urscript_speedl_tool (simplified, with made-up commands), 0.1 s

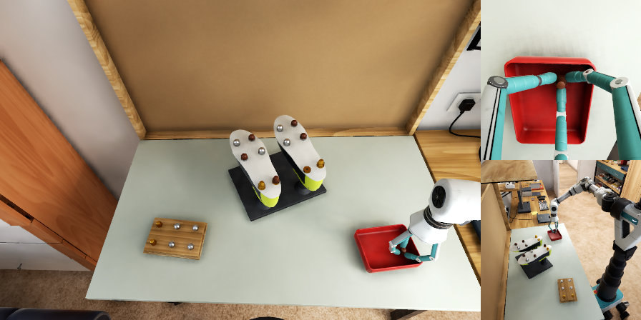R 405 828 292, -1 100 0, -39 -1 -92, 14, tips 0 -13 199, 12 7 199, -11 7 200. Camera 852, -6 79 61, 100 7 0

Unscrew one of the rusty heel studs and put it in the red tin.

speedl(in_tool([-0.005, -0.002, 0.010, 0.00, 0.00, 0.00]), a=5)
rq_move(236)
set_thumb([0.000, -0.021, 0.000])
set_index([0.031, 0.010, -0.001])
set_middle([-0.031, 0.010, 0.000])
